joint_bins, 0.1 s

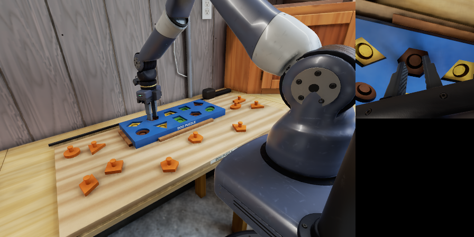R joints -12 57 69 0 54 -18, 593 115 61, 0 0 -100, 50 -86 0, 27. Torso joints 474. Base. Camera -75 392 372, 78 -47 -42, -54 -84 -6

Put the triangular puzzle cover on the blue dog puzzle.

121 127 127 128 130 142 63 128 128 128 128
